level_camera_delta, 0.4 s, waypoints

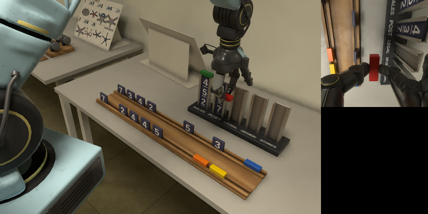R 220 472 777, 8 99 8, 70 -12 71, 12, tips 0 -20 175, 30 105 172, 0 16 177, -30 106 171. Camera 678, 0 56 83, 100 0 0

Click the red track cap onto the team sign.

R514490595501499500488t500523490i500503498m500467483r500501500
